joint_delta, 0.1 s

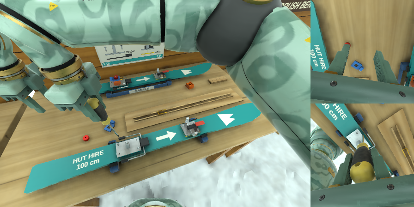R joints 119 -21 -93 71 -105 115 -33, 354 162 244, -1 -12 -99, 100 -7 0, 33. L joints 85 73 -66 111 137 -130 -6, 427 391 196, 0 1 -100, 100 2 0, 46. Torso joints 315. Base. Head 0 49. Camera 153 1 508, 66 0 -75, 0 -100 0

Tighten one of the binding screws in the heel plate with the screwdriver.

R505519505554507464362467 L500500500500499501499500 B500500500
